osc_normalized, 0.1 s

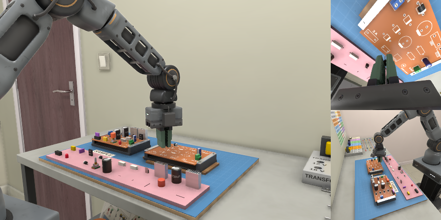R 511 -164 86, -1 0 -100, 75 -66 -1, 7. Base. Camera -141 -496 306, 88 44 -17, 44 -90 -1

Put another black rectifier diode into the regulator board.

[0.125, 0.023, -0.033, -0.003, -0.005, 0.218, 1.00, 0.000, 0.000, 0.000]
